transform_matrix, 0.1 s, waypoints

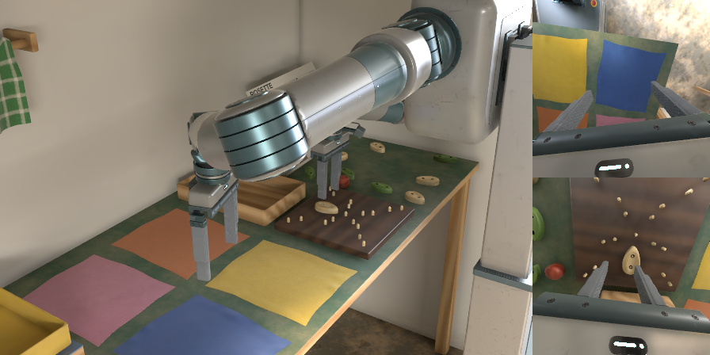R 439 -149 74, 2 0 -100, 4 100 0, 57. L 337 473 222, 0 0 -100, -27 96 0, 128. Base. Camera -358 1290 890, 52 -74 -43, -82 -57 -2
right matrix: -0.999 0.042 0.020 0.439 0.042 0.999 -0.004 -0.149 -0.020 -0.003 -1.000 0.074; gripper: 0.057
left matrix: -0.964 -0.265 0.002 0.337 -0.265 0.964 -0.002 0.473 -0.002 -0.003 -1.000 0.222; gripper: 0.128
base: 0.000 0.000 0.000

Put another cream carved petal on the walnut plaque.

right matrix: -0.999 0.042 0.018 0.440 0.042 0.999 -0.007 -0.153 -0.018 -0.006 -1.000 0.077
left matrix: -0.967 -0.256 0.004 0.336 -0.256 0.967 0.000 0.472 -0.003 -0.001 -1.000 0.222
